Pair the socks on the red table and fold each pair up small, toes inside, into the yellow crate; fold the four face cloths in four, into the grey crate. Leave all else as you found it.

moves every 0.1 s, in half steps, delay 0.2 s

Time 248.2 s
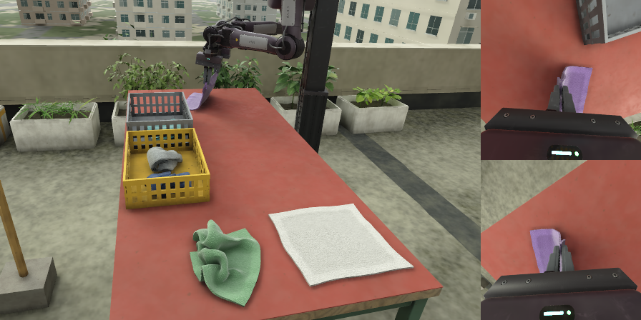C528 R478614709489599502598511484004e569558740 L470614655489599501402489515004e555560609

R545536492499502496500 L546536494
R548536493 L546536494499500496500
R548536493499500496500 L548536493499500496500
R548536493499500496500 L548536493501500496500
R545536492499500496500 L548538493501500494500
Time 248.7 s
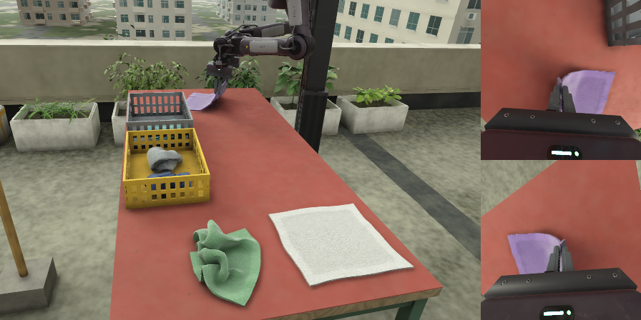C528 R492626706492600501598508484004e578556739 L484626653492600501402492515004e564559607

R546538494501500494500e518492498 L546538494499502494500
R546538494e518492498 L545538492499502496500e521494493
R546538494499500496500e521492491 L543538492499500496500
R543538492499502494500e518492488 L543538492499500494500
R536532494e512496489 L536530496
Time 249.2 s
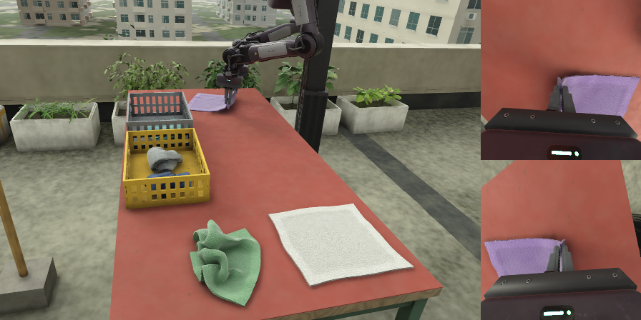C528 R504636705496600501599504485004e584553738 L496636651496600500401496516004e572556606

R526522496499500496500e508498492 L526522498499500496500
R514512499 L514512499
hold
hold
hold
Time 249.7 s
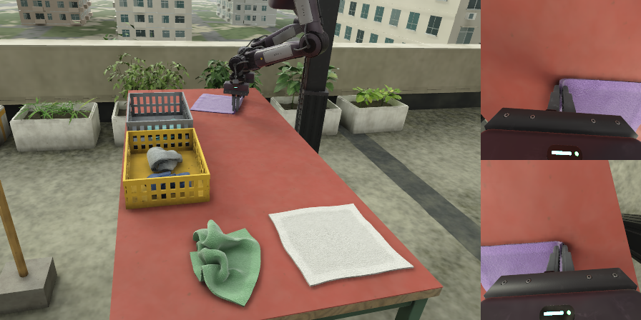C528 R512643703499600500599501485004e587552736 L504643650499600500401499516005e575555606

hold
R501502504 L500502498
L500500498
hold
R500500502 L502500500
hold
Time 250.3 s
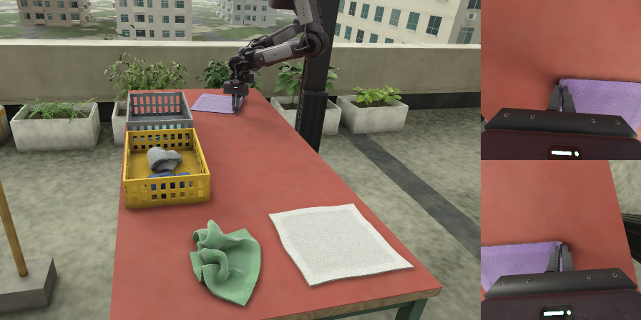C528 R512643703499600500599501485004e587552736 L504643650499600500401499516005e575555606

hold
L502500500
R501502504500500500510 L502502500500500500510
R501504504500500500505 L502506500500500500505
R502504501500500498512 L504506499500500498512
R504502501 L506502499
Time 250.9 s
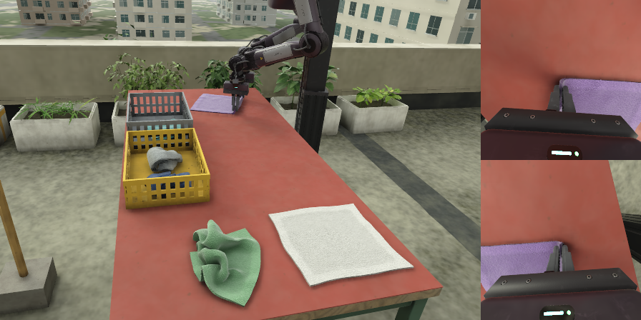C528 R512643703499600500599501485004e587552736 L504643650499600500401499516005e575555606

R506498501500500500515 L506496501500500500515
R510500500 L510498498
R510500500500500500524 L510500498500500500523
R510500500 L510502498
R508502500502500500508 L510502500500500500509
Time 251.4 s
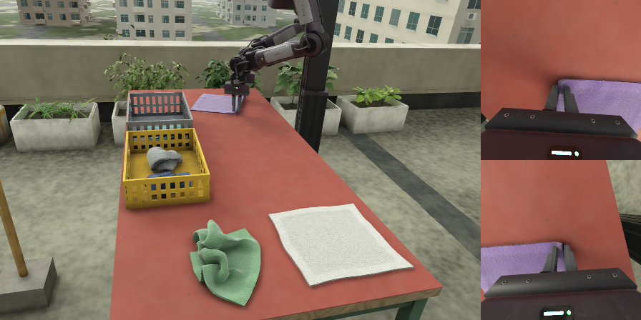C528 R514644703500600499599500485020e588551736 L505643650500600500401500516019e576555606

R508502498 L508502500
R508500498500500500508 L508502498500500500508
R510500498 L510502498
R510502498 L510502498
R510502498 L510502500
